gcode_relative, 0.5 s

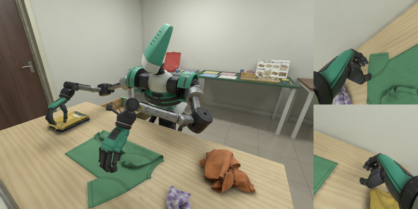R 632 -332 893, 17 29 -94, 98 -10 14, 33, tips 15 23 125, 21 71 126, 4 71 125, -13 72 122, -28 73 109. L 681 145 886, 0 0 -100, -100 -1 0, 33, tips 15 -23 124, 21 -71 126, 4 -71 125, -13 -72 122, -28 -74 109. Base. Camera 945 502 1286, -78 -49 -38, -53 85 -1

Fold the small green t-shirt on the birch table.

T1 G91 G1 X32.4 Y94.4 Z-12.3 A-8.0 B6.9 C3.0 S33.4
T2 G91 G1 X0.0 Y0.0 Z0.0 A0.0 B0.0 C0.0 S33.8
